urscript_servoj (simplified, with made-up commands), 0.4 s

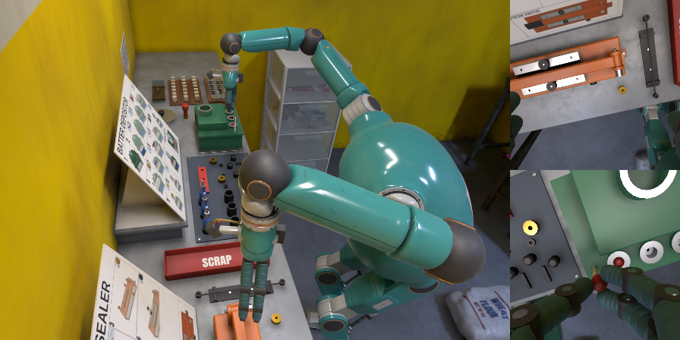R joints 147 81 -112 86 116 -90 118, 542 -339 179, 0 0 -100, 1 -100 0, 4, tips 0 -10 146, 12 13 147, -12 9 146. L joints 40 132 1 87 -50 104 -81, 394 464 301, 0 0 -100, 0 -100 0, 126, tips 0 75 145, 12 -74 147, -12 -74 147. Torso joints 378. Base. Camera 397 858 862, 2 -78 -63, -99 -8 7
right: servoj([2.5633, 1.4211, -1.9602, 1.5066, 2.0287, -1.5621, 2.0599])
right: rq_move(247)
right: set_thumb([0.000, -0.010, 0.146])
right: set_index([0.012, 0.013, 0.147])
right: set_middle([-0.012, 0.009, 0.146])
left: servoj([0.6937, 2.2968, 0.0152, 1.5104, -0.8811, 1.8171, -1.4142])
left: rq_move(0)
left: set_thumb([0.000, 0.075, 0.145])
left: set_index([0.012, -0.074, 0.147])
left: set_middle([-0.012, -0.074, 0.147])
set_torso([0.378])
set_base([0.000, 0.000, 0.0000])

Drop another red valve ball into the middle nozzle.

right: servoj([2.5222, 1.5000, -1.9643, 1.3935, 1.9813, -1.5994, 1.8768])
right: rq_move(255)
right: set_thumb([0.000, -0.004, 0.143])
right: set_index([0.012, 0.005, 0.144])
right: set_middle([-0.012, 0.006, 0.145])
left: servoj([0.6926, 2.2968, 0.0152, 1.5110, -0.8816, 1.8164, -1.4143])
set_base([0.000, 0.000, -0.0001])
